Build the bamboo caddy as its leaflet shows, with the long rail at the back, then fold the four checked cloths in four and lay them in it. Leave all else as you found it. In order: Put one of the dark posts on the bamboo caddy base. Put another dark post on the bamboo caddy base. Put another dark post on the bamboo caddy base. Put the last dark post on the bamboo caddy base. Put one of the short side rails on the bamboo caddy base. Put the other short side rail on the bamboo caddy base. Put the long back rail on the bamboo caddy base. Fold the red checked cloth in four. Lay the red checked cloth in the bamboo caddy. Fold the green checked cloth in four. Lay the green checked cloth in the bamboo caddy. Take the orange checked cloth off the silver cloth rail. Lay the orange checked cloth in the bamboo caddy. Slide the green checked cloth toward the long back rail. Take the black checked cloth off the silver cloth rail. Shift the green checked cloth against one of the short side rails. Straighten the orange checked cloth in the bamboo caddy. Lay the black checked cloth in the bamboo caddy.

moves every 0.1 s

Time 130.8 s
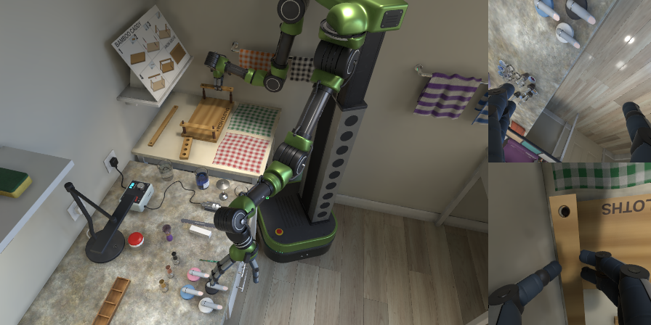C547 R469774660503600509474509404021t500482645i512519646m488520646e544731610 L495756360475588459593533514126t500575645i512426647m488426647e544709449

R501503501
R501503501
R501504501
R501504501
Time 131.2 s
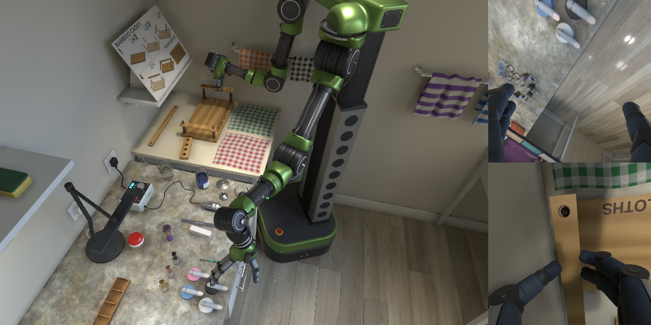C547 R469775660503600509474509404021t500482645i512519646m488520646e545731610 L495756360475588459593533514126t500575645i512426647m488426647e544709449

R501505501
R501506501
R501507500t500513496m500486495
R501508500
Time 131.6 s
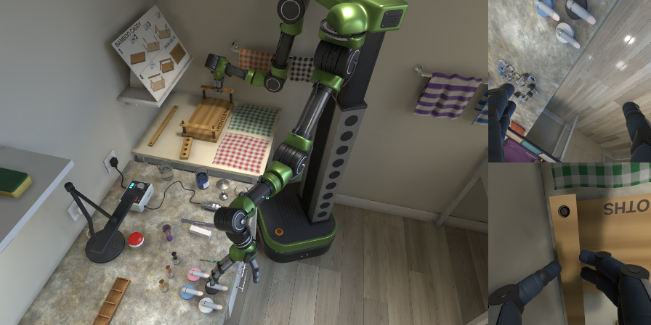C547 R470777660503600509474509404021t500481645i512519646m488519646e545731610 L495756360475588459593533514126t500575645i512426647m488426647e544709449

R501508500
R501507501
R501507501
R501506501
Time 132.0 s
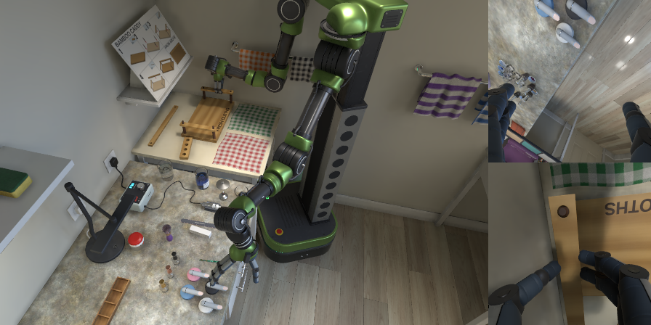C547 R470780660503600509474509404021t500481645i512519646m488519646e545731609 L495756360475588459593533514126t500575645i512426647m488426647e544709449

R501506501500500501500
R500505501
hold
R501503500
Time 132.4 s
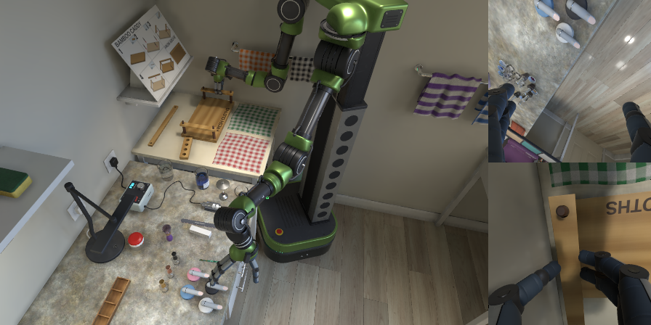C547 R469781660502600509474509404021t500481645i512519646m488519646e545731609 L495756360475588459593533514126t500575645i512426647m488426647e544709449

R501503500
R501503500
R501503501
R501503501
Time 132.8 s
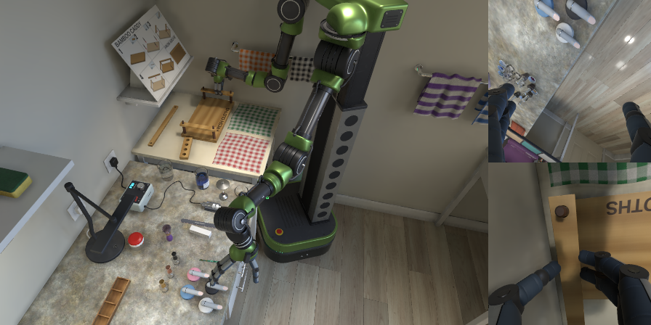C547 R469782660502600509474509404021t500481645i512518646m488519646e545731609 L495756360475588459593533514126t500575645i512426647m488426647e544709449

R501503501
R501503501
Rt500515495
R501500501
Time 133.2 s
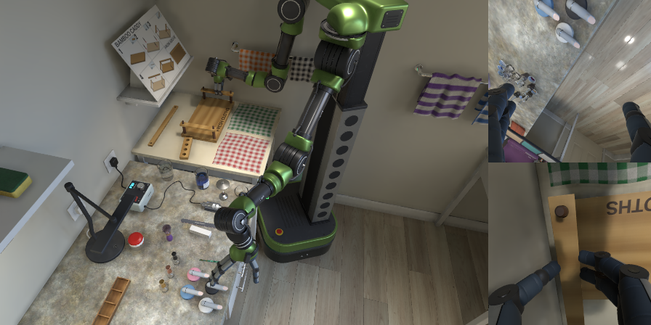C547 R469782660502600509474509404021t500480645i512518646m488518645e545731609 L495756360475588459593533514126t500575645i512426647m488426647e544709449

hold
hold
hold
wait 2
R501500501501500499500t500510497i500492498m500492498
